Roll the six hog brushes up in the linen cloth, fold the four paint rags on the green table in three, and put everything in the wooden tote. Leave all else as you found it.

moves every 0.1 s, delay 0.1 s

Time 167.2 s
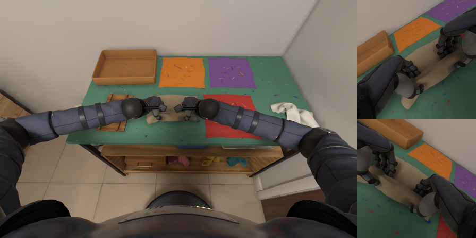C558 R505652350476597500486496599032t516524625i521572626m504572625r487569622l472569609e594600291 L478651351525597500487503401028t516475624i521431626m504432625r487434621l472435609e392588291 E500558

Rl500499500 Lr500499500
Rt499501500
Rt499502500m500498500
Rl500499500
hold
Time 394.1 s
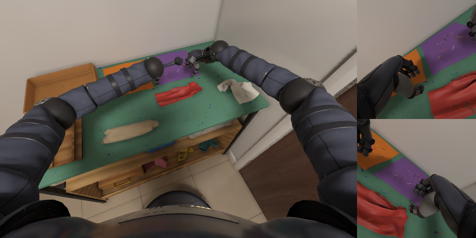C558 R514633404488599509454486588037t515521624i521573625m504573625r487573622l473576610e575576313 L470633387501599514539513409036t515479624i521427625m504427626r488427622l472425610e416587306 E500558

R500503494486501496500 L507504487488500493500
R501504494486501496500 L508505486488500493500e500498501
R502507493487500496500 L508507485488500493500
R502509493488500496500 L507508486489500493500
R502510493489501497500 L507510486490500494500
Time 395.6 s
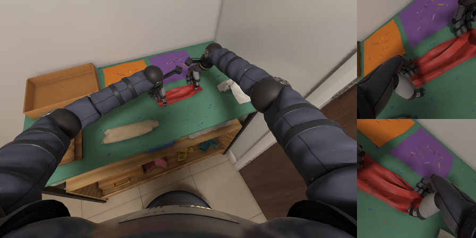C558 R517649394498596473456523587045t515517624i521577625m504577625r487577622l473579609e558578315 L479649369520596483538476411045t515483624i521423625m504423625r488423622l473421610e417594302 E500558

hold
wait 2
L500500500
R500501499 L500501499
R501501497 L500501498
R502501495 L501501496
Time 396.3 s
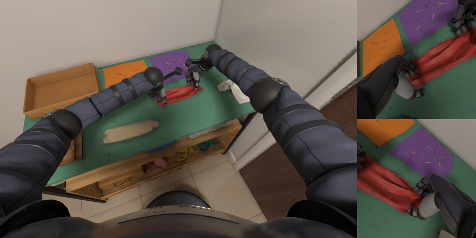C558 R517650394498596474456523587045t515517624i521577625m504577625r487577622l473579609e557578315 L479650369520596483538476411045t515483624i521423625m504423625r488423622l473421610e417595302 E500558

R503501493 L502500495
R504501492e517499499 L502500495
R504500492 L502500495
R503500493 L502500495
hold
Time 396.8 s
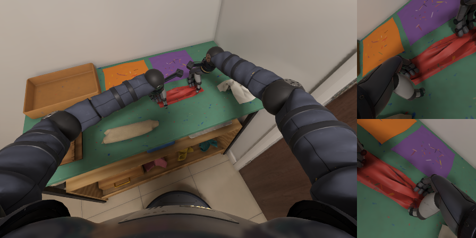C558 R519650391498596474456523587045t515517624i521577625m504577625r487577622l473579609e565579314 L480650367520596483538476411045t515483624i521423625m504423625r488423622l473421610e417596301 E500558

L500500499
hold
R500500499
hold
hold
R501495498 L501495498
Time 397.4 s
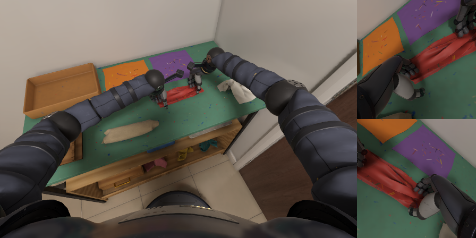C558 R519650390498596474456523587045t515517624i521577625m504577625r487577622l473579609e567579314 L481650366520596483538476411045t515483624i521423625m504423625r488423622l473421610e417596301 E500558

R502489495 L502489496
R503483494501501500500 L501483497501500500500
R504479494503501501500 L500479498503500502500e495491505
R506477496506502501500 L500477499505500504500
R507478496509504502500 L499478498507500505500
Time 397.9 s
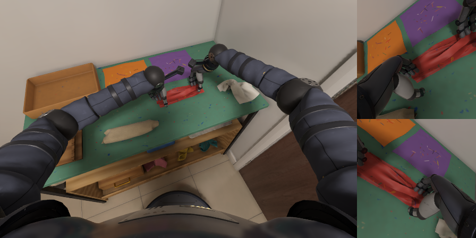C558 R520644388498597476456521588045t515517624i521577625m504577625r487577622l473579609e576576313 L481643365519597485538478410045t515483624i521423625m504423625r488423622l473421610e415593302 E500558

R507480497511505502500 L498479498510500506500
R507482497511505502500 L498482498510500507500
R506484498511504502500e522494491 L499485498510501506500
R506488499510504502500e518496492 L499488499509501506500
R505491500509504502500 L498491499508500506500
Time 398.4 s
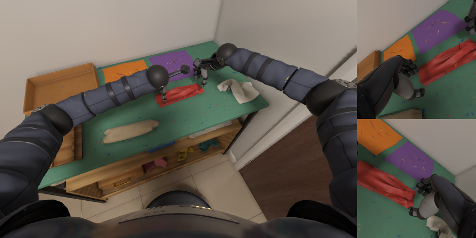C558 R524633387493600496464501593045t515517624i521577625m504577625r487577622l473579609e591573308 L480633365508600502539499408045t515483624i521423625m504423625r488423622l473421610e413590303 E500558

R504493500508503501500 L499492499507500504500
R503493500507502501500 L499494499505500503500
R502495500505502501500 L499496499504500503500
hold
L500499500501500501500
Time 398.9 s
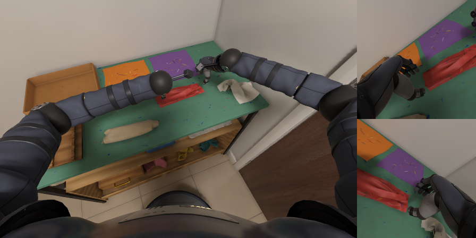C558 R526629388491599511469487594045t515517624i521577625m504577625r487577622l473579609e597574305 L478629365500599514539513409045t515483624i521423625m504423625r488423622l473421610e413589304 E500558

hold
hold
R508499496500503500500t500498500i500502500m500501500r500501500l500502500
R518499492499507500500
R527501489499510500500
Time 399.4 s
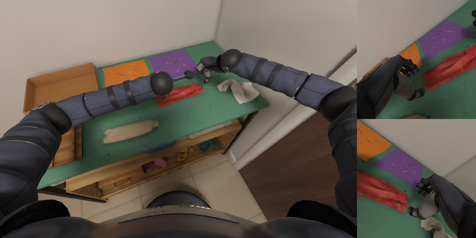C558 R527629387491599511471487595045t515517624i521577625m504577625r487578622l473580609e598574304 L479629365499599515538514409045t515483624i521423625m504423625r488423622l473421610e413589304 E500558

R532501488498512500500
R535502488498513499500e519497486
R535502489498514499500e518494487
R536503490497514500500e517496486
R536504491497513500500
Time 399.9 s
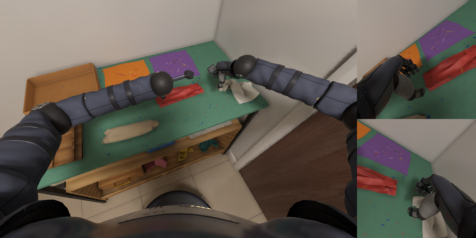C558 R543629381494599510491489599048t515515624i521578625m504578625r487578622l473581609e608573296 L478629365499599515538514409045t515483624i521423625m504423625r488423622l473421610e413589304 E500558

R536507492498513500500
R535510493498513500500
R533513494498512500500
R530515496498511500500
R527515497498509500500
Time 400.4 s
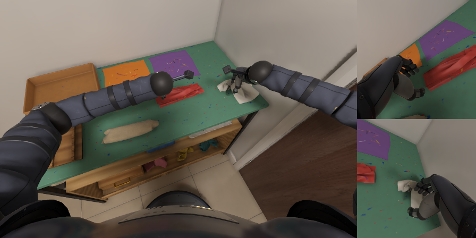C558 R564634377496600507519494598048t515515624i521578625m504578625r487578622l473581609e615574289 L478629365499599515538514409045t515483624i521423625m504423625r488423622l473421610e413589304 E500558

R523513497498507500500
R518511498499506500500
R513508499499505500500
R507505499
R502501500
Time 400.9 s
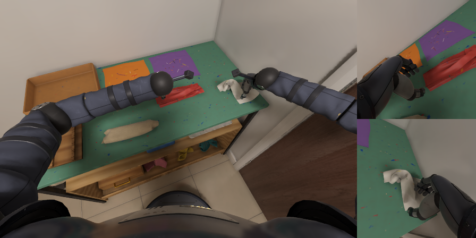C558 R576641375496600505532497595048t515515624i521578625m504578625r487578622l473581609e617576285 L478629365499599515538514409045t515483624i521423625m504423625r488423622l473421610e413589304 E500558

hold
hold
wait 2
R500503502501498500500t500503500i500499500r500498500l500497500
R501507504501495500500t501512499i500494500m500497500
R502512505501494500500t500503500i500499500m500499500e499500502
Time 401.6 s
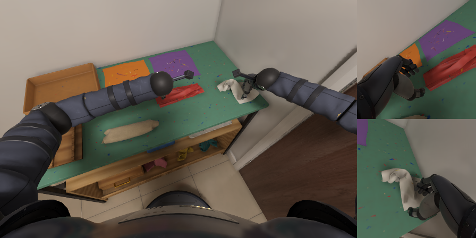C558 R577642376496600505531496595048t515516624i521578625m504578625r487578622l473581609e617576285 L478629365499599515538514409045t515483624i521423625m504423625r488423622l473421610e413589304 E500558

R502514506501494500500t501512498i500493499m500496499
R502513505501494499500t499496500i500501500m500499500
R501514502
R501512501500499500500t499493501i500502501
R500510500
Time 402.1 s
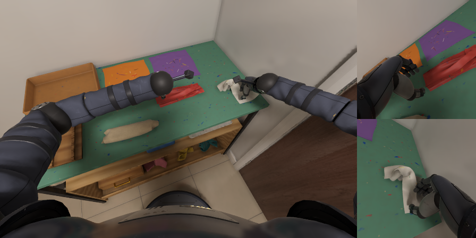C558 R578648378497600506522495598036t515524623i521574625m504575625r487576622l473578609e616577286 L478628365499599515538514409045t515483624i521423625m504423625r488423622l473421610e413589304 E500558

R500509499
R500507500
R500504500
hold
hold
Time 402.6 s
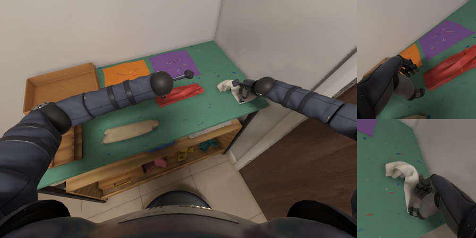C558 R578652379496600506521495598042t514518624i521575626m504575625r487576622l473578609e615579287 L478628365499599515538514409045t515483624i521423625m504423625r488423622l473421610e413589304 E500558

hold
R500502499t501505500i500495500m500496500r500494500l500496500
R500502498
R500502497i500494500m500495500r500494500
R500502498t501504500i500494500m500495500r500494500l500496500
R499502498t500504500i500494500r500494500l500496500
R499502498i500494500m500495500r500494500l500496500
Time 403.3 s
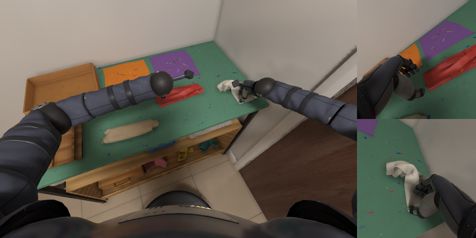C558 R577652378496600506521495598032t515522624i521568626m504570625r487569622l473574609e615579286 L478628365499599515538514409045t515483624i521423625m504423625r488423622l473421610e413589304 E500558

R500502497t501504500i500494500m500495500r500494500l500495500
R500502497t501504500i500494500r500494500l500495500
R500502497t501504500i500494500m500495500r500494500l500495500
Rt501504500i500494499m500495500r500494499l500495500
R500501498t500504500i500494499m500495500r500494499l500494500
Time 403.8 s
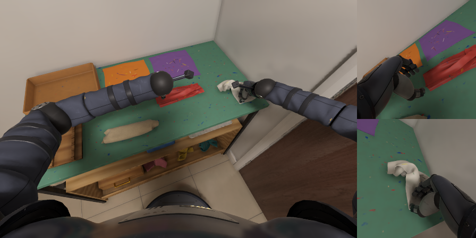C558 R577653376496600506521495598019t515527624i521559626m504563625r487560622l472566610e616579285 L478628365499599515538514409045t515483624i521423625m504423625r488423622l473421610e413589304 E500558

R499501497t500504500i500494500m500495500r500494500l500494500
R499502497t500505500m500495500r500495500l500494500
R500501497t501504500i500495500m500495500r500495500l500494500
R500501497t501505500i500494499m500495500r500494500l500494500
R500501498t501504500m500495500l500494500
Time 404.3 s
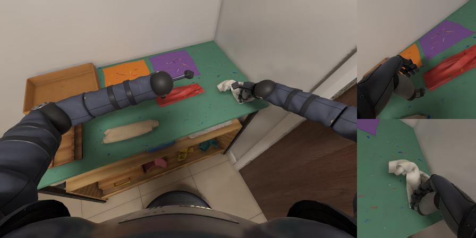C558 R577653375496600506521495598006t514533624i521552626m504556625r487551622l472558610e616579284 L478628365499599515538514409045t515483624i521423625m504423625r488423622l473421610e413589304 E500558

Rt500505500m500495500l500494500
Rt500505500m500495500l501495500
Rt500506500m500495500
Rt500507500
Rt500508500
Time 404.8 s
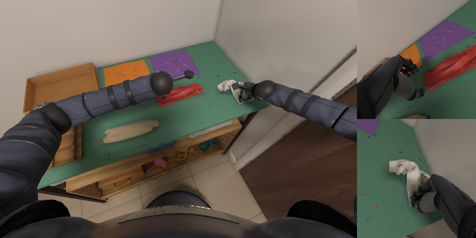C558 R577652374496600506521495598000t515536625i521548625m504549626r487547622l472549610e617579284 L478628365499599515538514409045t515483624i521423625m504423625r488423622l473421610e413589304 E500558

R500502500t500509499
Ri499500500
Rt502517494i499493498m500496498
Rt503528487i498486494m501493496
Rt505535481i498481491m501491494
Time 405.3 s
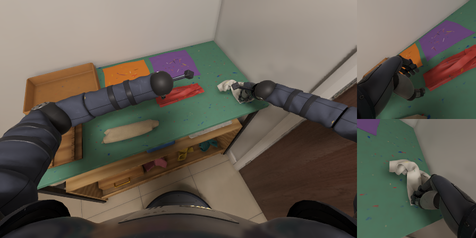C558 R577652374496600506521495598000t514541625i521550625m504547626r487547622l473549610e617579284 L478628365499599515538514409045t515483624i521423625m504423625r488423622l473421610e413589304 E500558

Rt504531484
R500497499t503516491i499494497m500502499r499508501l498507501
R499493500t501488500i500511500m499519502r499519502l496519502
R500492502500499500500t500472501i501523500m499531501r499526501l499525501
R501493503t500471502i500523499m500525501r500523499l501523499
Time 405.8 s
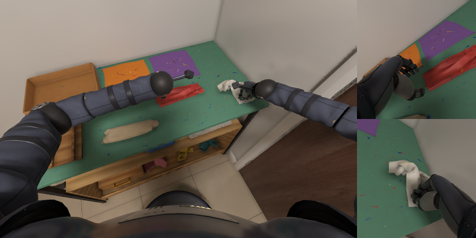C558 R577651374496600506521495598000t515547622i522554626m504550624r486554623l471556611e617578284 L478628365499599515538514409045t515483624i521423625m504423625r488423622l473421610e413589304 E500558

R501496504t500477501i499518499m500512499r502514498
R501497505499499500500i499508499m500507499r501508499l502508498
R500498505l501504499
R500500505499499500500m500504500r500502500
R500501505
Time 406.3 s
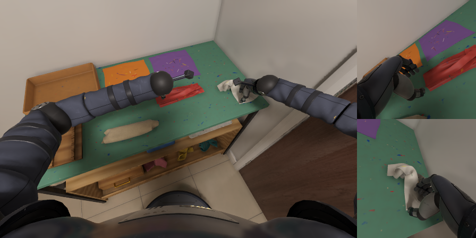C558 R577649377496600504519496598047t515516624i521578625m504578625r487579622l473580609e616577285 L478628365499599515538514409045t515483624i521423625m504423625r488423622l473421610e413589304 E500558

R501501505499499499500
R501502504
R500502503499499500500
R500502503
R500503503
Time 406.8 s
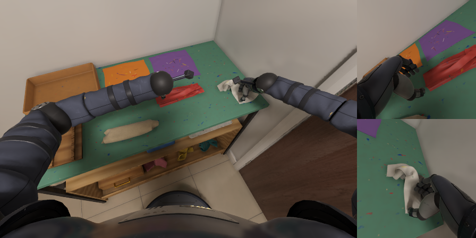C558 R577650379497600502517498598048t515515624i521578625m504578625r487579622l473581609e615578287 L478628365499599515538514409045t515483624i521423625m504423625r488423622l473421610e413589304 E500558

R500504501
R500503500
R500503500
R500504500
R500504500
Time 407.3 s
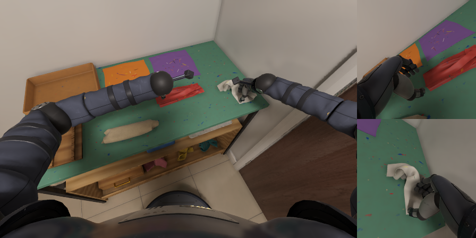C558 R577652380497600503517498598048t515515624i521578625m504578625r487579622l473581609e614578288 L478628365499599515538514409045t515483624i521423625m504423625r488423622l473421610e413589304 E500558

R500504500
hold
R500502499499500500500i499501501
hold
Rt500500501m500500501
hold
